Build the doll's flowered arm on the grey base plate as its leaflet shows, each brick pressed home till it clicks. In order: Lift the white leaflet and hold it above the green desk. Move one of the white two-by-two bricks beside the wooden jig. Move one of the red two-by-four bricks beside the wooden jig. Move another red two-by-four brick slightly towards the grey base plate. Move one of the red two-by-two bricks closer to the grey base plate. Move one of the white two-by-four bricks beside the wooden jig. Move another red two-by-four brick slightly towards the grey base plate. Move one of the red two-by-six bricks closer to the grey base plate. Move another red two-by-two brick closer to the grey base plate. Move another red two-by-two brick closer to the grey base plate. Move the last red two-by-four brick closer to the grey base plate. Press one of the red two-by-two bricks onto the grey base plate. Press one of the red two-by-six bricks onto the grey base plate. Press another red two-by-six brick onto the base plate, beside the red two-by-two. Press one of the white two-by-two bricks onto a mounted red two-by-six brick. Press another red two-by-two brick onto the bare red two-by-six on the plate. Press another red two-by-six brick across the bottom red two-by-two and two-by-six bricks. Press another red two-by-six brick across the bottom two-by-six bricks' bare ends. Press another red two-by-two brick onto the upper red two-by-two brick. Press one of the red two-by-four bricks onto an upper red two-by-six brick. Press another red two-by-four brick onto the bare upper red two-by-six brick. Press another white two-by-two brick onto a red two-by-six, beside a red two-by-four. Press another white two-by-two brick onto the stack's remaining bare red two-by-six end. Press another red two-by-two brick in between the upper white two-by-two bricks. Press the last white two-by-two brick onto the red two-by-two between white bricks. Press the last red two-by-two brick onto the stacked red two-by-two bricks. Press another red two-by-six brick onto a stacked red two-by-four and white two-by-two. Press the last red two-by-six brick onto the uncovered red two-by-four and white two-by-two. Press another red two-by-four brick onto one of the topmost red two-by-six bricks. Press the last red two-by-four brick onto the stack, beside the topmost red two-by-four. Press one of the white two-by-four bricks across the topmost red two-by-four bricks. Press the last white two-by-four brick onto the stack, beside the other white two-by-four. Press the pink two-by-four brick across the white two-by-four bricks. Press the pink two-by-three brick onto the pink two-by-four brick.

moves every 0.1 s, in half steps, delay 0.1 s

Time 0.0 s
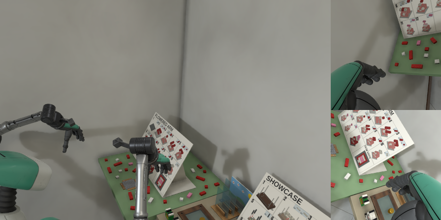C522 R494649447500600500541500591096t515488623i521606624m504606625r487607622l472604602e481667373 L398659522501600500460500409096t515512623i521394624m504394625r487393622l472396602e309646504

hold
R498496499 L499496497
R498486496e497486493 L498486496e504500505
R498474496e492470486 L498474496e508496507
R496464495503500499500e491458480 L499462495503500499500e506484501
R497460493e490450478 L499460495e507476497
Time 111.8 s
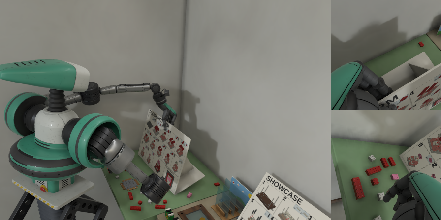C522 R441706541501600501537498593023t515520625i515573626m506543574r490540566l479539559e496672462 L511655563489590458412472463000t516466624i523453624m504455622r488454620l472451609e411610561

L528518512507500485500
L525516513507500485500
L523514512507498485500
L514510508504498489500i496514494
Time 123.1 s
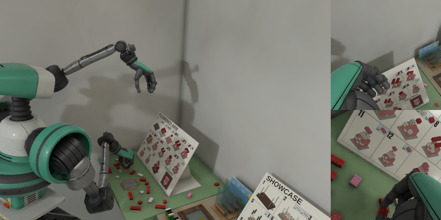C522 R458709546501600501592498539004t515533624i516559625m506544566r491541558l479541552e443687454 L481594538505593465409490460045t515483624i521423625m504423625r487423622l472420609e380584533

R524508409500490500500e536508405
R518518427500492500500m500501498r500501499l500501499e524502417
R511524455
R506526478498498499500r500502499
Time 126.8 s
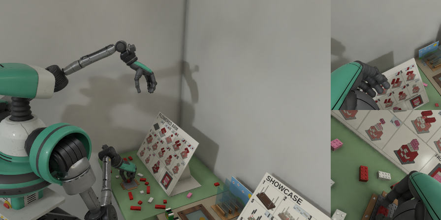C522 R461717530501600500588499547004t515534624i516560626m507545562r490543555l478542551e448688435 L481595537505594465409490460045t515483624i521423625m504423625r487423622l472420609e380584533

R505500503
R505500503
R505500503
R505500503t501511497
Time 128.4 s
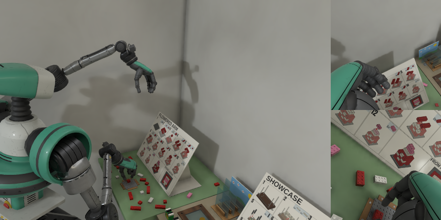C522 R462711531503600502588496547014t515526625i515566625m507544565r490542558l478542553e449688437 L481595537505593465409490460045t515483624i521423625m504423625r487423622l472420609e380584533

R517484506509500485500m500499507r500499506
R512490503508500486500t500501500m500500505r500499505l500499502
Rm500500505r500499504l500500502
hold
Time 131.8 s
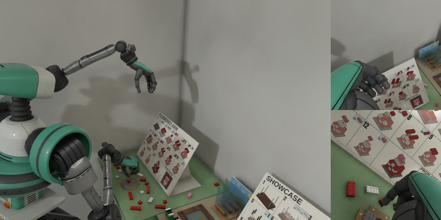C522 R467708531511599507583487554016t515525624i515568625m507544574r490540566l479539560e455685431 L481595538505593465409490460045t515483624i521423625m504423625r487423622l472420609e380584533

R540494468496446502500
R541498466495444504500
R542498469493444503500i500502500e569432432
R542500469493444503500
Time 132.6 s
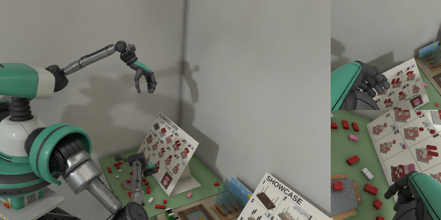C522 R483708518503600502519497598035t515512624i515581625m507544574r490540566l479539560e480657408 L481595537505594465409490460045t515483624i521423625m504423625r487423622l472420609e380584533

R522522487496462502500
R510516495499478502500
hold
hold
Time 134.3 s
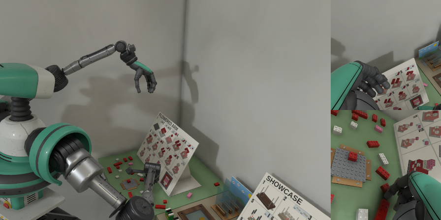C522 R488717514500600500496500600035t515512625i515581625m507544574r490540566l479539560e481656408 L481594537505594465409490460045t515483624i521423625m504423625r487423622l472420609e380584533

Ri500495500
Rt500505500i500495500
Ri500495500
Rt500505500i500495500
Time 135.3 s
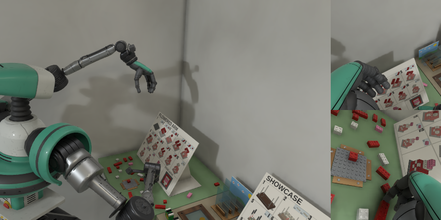C522 R488717514500600500496500600029t515514624i515572625m507544571r490540563l479539556e481656408 L481594537505594465409490460045t515483624i521423625m504423625r487423622l472420609e380584533

R497486501500498500500m500500497r500500497
R495470501500494500500m500500497r500500497l500500498
R469460509502482501500i501488498m500500497r500500497l500500498
R439462519502470501500
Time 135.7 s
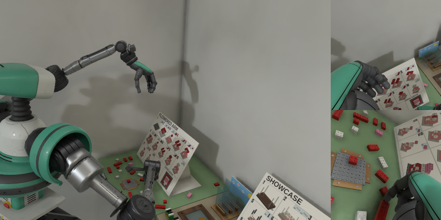C522 R485712515500600500490500599029t515515624i515573626m507544567r491540559l479540553e482655408 L481595537505594465409490460045t515483624i521423625m504423625r487423622l472420609e380584533

R414474530501462498500m500500497r499501498l500501498
R402490535501460498500
R409502531500462500500
R426510526500468500500m500501499r500501499l500501499
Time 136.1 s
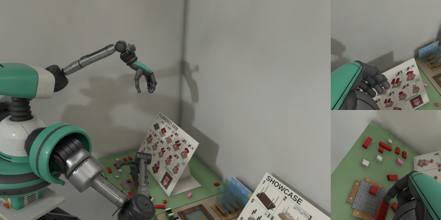C522 R466710522500600500463500593028t515515624i515573626m507544564r490541557l479541552e481661417 L481595538505594465409490460045t515483624i521423625m504423625r487423622l472420609e380584533

R450516517502478501500
R472518509502486501500
R486512503m500501499r500502499
hold
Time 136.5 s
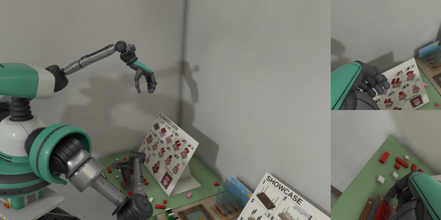C522 R458713524500600501452499588029t515515624i515573626m507545563r490542556l478542551e480665421 L481595537505594465409490460045t515483624i521423625m504423625r487423622l472420609e380584533

hold
hold
R502504501500498500500
R503508502
R503512502
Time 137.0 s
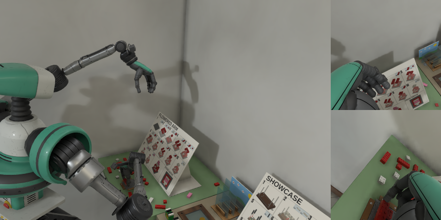C522 R459714524500600501451499587029t515515624i515573626m507545562r490543556l478542551e479665421 L481595537505594465409490460045t515483624i521423625m504423625r487423622l472420609e380584533

R502510501
R502508501
R503506502
R503506502
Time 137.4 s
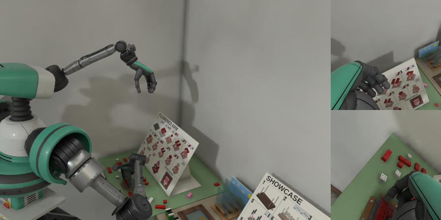C522 R459716525500600501451499587029t515515624i515573626m507545562r490543556l478542551e479665422 L481595537505594465409490460045t515483624i521423625m504423625r487423622l472420609e380584533

R502504501
R501504498t499513498
R502502497
R505502496
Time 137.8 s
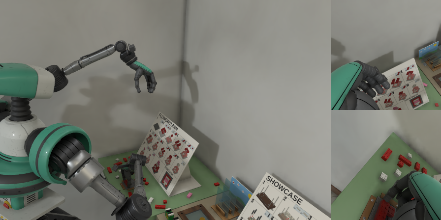C522 R460717525500600501451499587029t515515624i515573626m507545562r490543556l478542551e479665421 L481594537505594465409490460045t515483624i521423625m504423625r487423622l472420609e380584533

R506502494
R504502493
R504502493
Rt500510499i502486497
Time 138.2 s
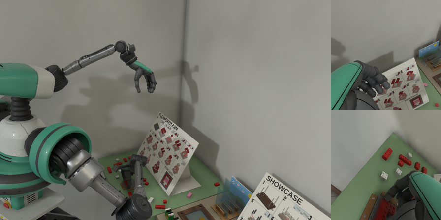C522 R460717524500600501451499587028t515517624i515575626m507545562r490543556l478542551e479665420 L481595538505593465409490460045t515483624i521423625m504423625r487423622l472420609e380584533

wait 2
R500500500t500504500i501492499
R498500503t500499500i499500500
R498500503i500501500
R499498502t500499499i500502500
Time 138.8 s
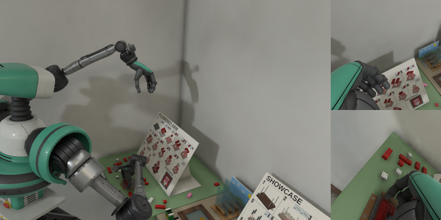C522 R460717524500600501451499587030t515515624i515576626m507545562r490543556l478542551e479665421 L481595537505594465409490460045t515483624i521423625m504423625r487423622l472420609e380584533

R499494502t500499500i500503500
R497490501t500498500i500503500
R498480499t500494501i500506500m500499504r500499504l500499503
R499472502t500496501m500499506
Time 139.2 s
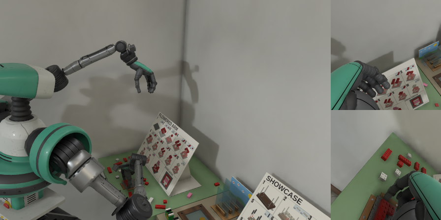C522 R460715524500600501451499587034t515514624i515579626m507545563r490543556l478542551e480665421 L481595537505593465409490460045t515483624i521423625m504423625r487423622l472420609e380584533

R492470516503500502500t500498500m500500506r500498507l500498506
R483476532509500505500m500500506
R483484532509500505500m500499505r500501503l500500503
R487490522507500504500m499499504r500500502l501500502
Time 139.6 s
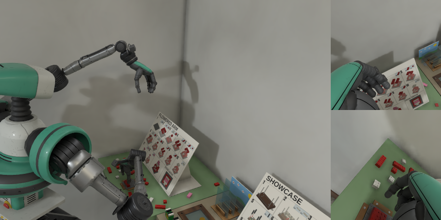C522 R457710529497600504451495587038t515511624i515583626m507544571r490541563l478539557e479666424 L481595537505594465409490460045t515483624i521423625m504423625r487423622l472420609e380584533

R494494510505500503500i500499500r500500502
R498498503m500500502r500499502
Rm500500501l500500501
hold
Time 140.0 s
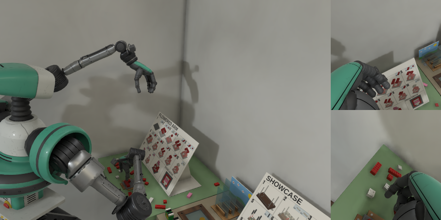C522 R456709531496600507451492587037t515511624i515583626m506544574r490541565l479539559e479667425 L481595537505594465409490460045t515483624i521423625m504423625r487423622l472420609e380584533

R501502498
R500512493
R499522486
R499528490
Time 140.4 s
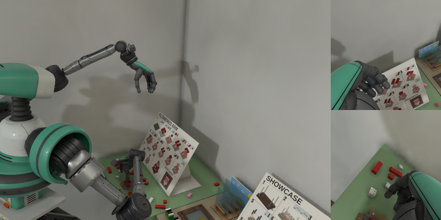C522 R456712530496600507451492587037t515511624i515583626m506544574r490541566l479539559e478667423 L481595538505593465409490460045t515483624i521423625m504423625r487423622l472420609e380584533

R499528497
R497526501
R497532501
R498534499
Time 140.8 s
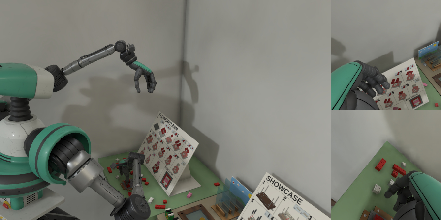C522 R456713530497600507452492587039t515509623i515583626m506544574r490541566l479539559e478667424 L480594537505594465409490460045t515483624i521423625m504423625r487423622l472420609e380584533

R501530498t500503501
R502510497
R503492499
R499486518
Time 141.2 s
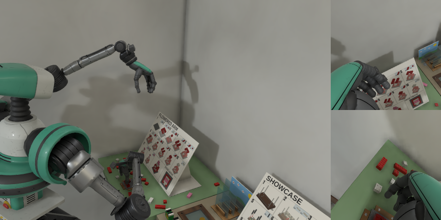C522 R456713529497600505451494587037t515511624i515583626m506544574r490541566l479539559e478667424 L481595538505593465409490460045t515483624i521423625m504423625r487423622l472420609e380584533

R493488535
R489498531t500499500
R492508516
R495524509
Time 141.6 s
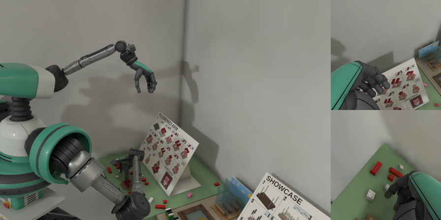C522 R455713535496600507451492587037t515511624i515583626m506544574r490541566l479539559e477669429 L481594537505594465409490460045t515483624i521423625m504423625r487423622l472420609e380584533

R498534503
R498536499
R499530497t500503501
R502512497
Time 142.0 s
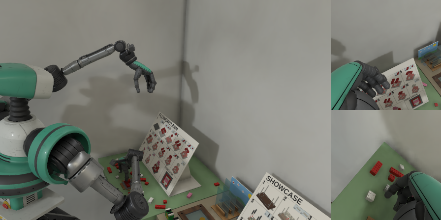C522 R454714536498600506452493587039t514509624i515583626m506544574r490541566l479539559e476670430 L480594537505594465409491460045t515483624i521423625m504423625r487423622l472420609e380584533

R503492495
R502486485
R502488473
R503498476t500499500
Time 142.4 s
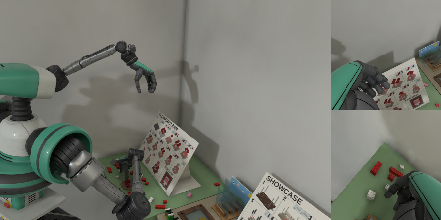C522 R455712533496600507451492587037t515512625i515583626m506544574r490541566l479539559e478668427 L481595538505593465409490460045t515483624i521423625m504423625r487423622l472420609e380584533

R503508488
R499524497
R497536501
R497532501
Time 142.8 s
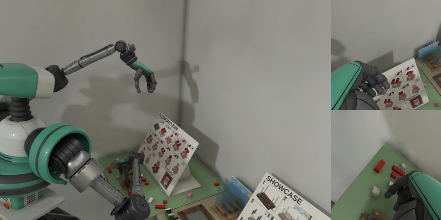C522 R455714531496600508451491587040t516509625i515583626m506544574r490541566l479539559e477668425 L481594537505594465409490460045t515483624i521423625m504423625r487423622l472420609e380584533

R499528497t499503500
R502510497t500504500
R504488498
R505474499t501503500
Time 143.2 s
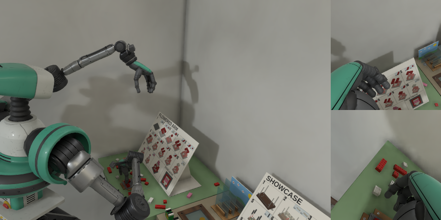C522 R455713531497600505451494587038t515511624i515583626m506544574r490541566l479539559e478668425 L481595538505593465409490460045t515483624i521423625m504423625r487423622l472420609e380584533

R505466499
R501478498t500499500
R500492500
hold
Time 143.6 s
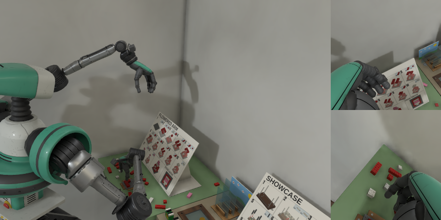C522 R456709531496600507451492587037t515511624i515583626m506544574r490541566l479539559e479667425 L481594537505594465409490460045t515483624i521423625m504423625r487423622l472420609e380584533

hold
R508492484498504499500t500502500i500498500
R515486463498508499500t500507500i500494500m500500499
R527488432496512500500t500502500i500499500m501500500
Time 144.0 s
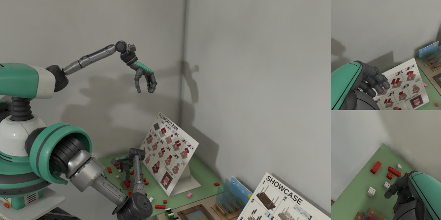C522 R458708527497600507454493588034t515513624i515580626m506544574r490541566l479539559e480664421 L481595538505593465409490460045t515483624i521423625m504423625r487423622l472420609e380584533

R535496407494516499500m500500501
R540504398492518498500m500500501
R535512407492518498500
R525520436494514499500
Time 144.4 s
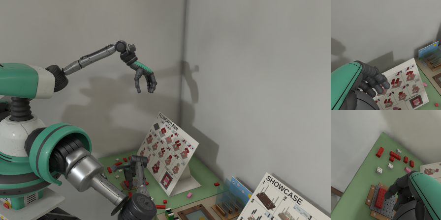C522 R466708507499600503465497594034t515513624i515581626m506544575r490541566l479539559e484646402 L481594537505593465409490460045t515483624i521423625m504423625r487423622l472420609e380584533

R512524465496508500500
R506518487
R502506497498502499500
hold
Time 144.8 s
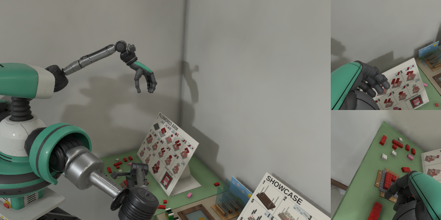C522 R467711503499600501469499595034t515513624i515581626m506544575r490541566l479539559e485641400 L481595538505593465409490460045t515483624i521423625m504423625r487423622l472420609e380584533

hold
R498512499
R497524501501498498500
R497528501
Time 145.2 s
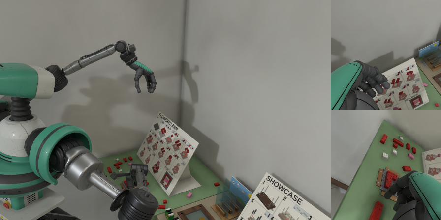C522 R467714503500600501469499595034t515513624i515581626m506544575r490541566l479539559e484643400 L481594537505594465409490460045t515483624i521423625m504423625r487423622l472420609e380584533

R498524499
R500518500
R500510500
R500504500
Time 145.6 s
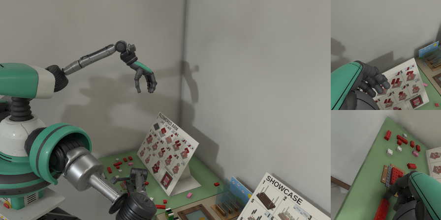C522 R467717503500600501468499595035t515513624i515581626m506544575r490541566l479539559e483646400 L481594537505594465409490460045t515483624i521423625m504423625r487423622l472420609e380584533

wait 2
Rt500503500i500497499
R498502499t500505500i500495499
R498502499500500500500i500495500
R499502502t500505500i500495500
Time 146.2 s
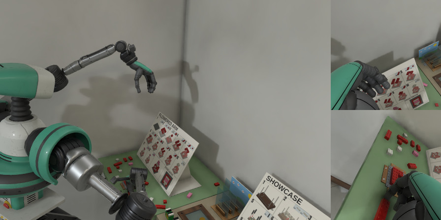C522 R467717502500600501468500595032t515514624i515577625m506544575r490541566l479539559e483646400 L481595537505594465409490460045t515483624i521423625m504423625r487423622l472420609e380584533

Rt500505500
Rt500501500i500499500
R500502500t500506500i500496500m500500499r500500499
Rt501511499i501491499m500500497r500500497l500500497
Rt501513498i501489498l501500497
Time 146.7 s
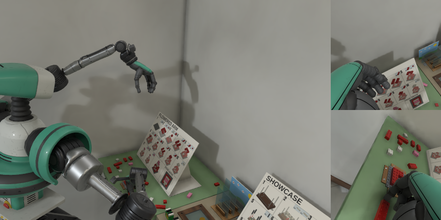C522 R467717503500600500468500595029t515515624i515574625m506544573r490541565l479539559e483646400 L481594537505594465409490460045t515483624i521423625m504423625r487423622l472420609e380584533

Rm500500497r500500497
R500500500t501513498i501489498m500500497r500500497l501501498
R499482502500498500500m500500497l500500498
R500466512500496500500m500500497r500500497l500500498
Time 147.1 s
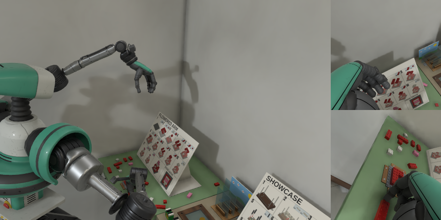C522 R467716503500600500468500595028t515516624i515574625m506544569r490541561l479540555e483645400 L481595537505594465409490460045t515483624i521423625m504423625r487423622l472420609e380584533

R502462548502490501500t501513498m500500497l500500498
R500470586502482501500m500500497r500501497l500501498
R498484604502478501500
R496500600500480500500m500500497l500501498
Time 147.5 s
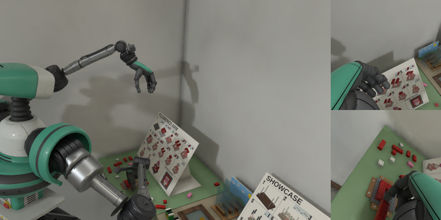C522 R467710518500600501458499591028t515516624i515574625m506544566r491541558l479541553e482658413 L481594537505594465409490460045t515483624i521423625m504423625r487423622l472420609e380584533

R496512572500486500500r499501498
R499516541503490499500
R500512516503496499500m500501499r499501499l500501499
hold
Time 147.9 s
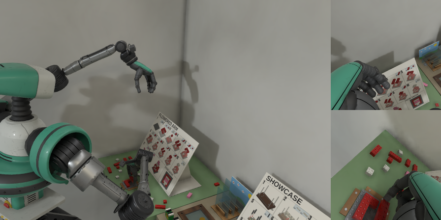C522 R466713529499600501450499587028t515516624i515574625m506544564r490542556l478541551e480665425 L481595538505594465409490460045t515483624i521423625m504423625r487423622l472420609e380584533

hold
hold
R502506501
R502510501498502499500
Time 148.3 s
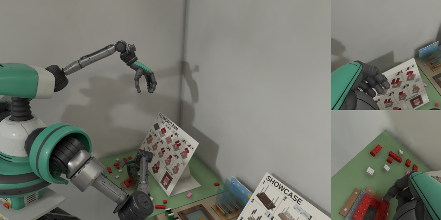C522 R467714529499600501451499587028t515516624i515574625m506545563r490542556l478542551e480665425 L481595537505594465409490460045t515483624i521423625m504423625r487423622l472420609e380584533

R500512500
R498510499
R497508498
R495506497
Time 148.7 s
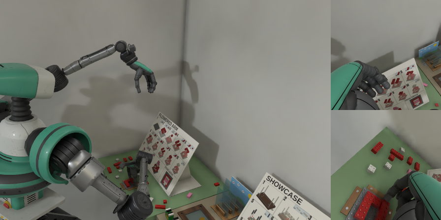C522 R466716529500600500451500587028t515516624i515574625m506545563r490542556l478542551e479666425 L481595537505594465409490460045t515483624i521423625m504423625r487423622l472420609e380584533

R497504498
R499504497
R500504496
R501504494
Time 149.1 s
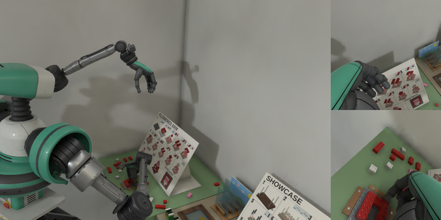C522 R466717528500600500452500587028t515517624i515574625m506545563r490542556l478542551e479666425 L481594537505594465409490460045t515483624i521423625m504423625r487423622l472420609e380584533

R504504493
R505502491
hold
Rt500510499r500501500
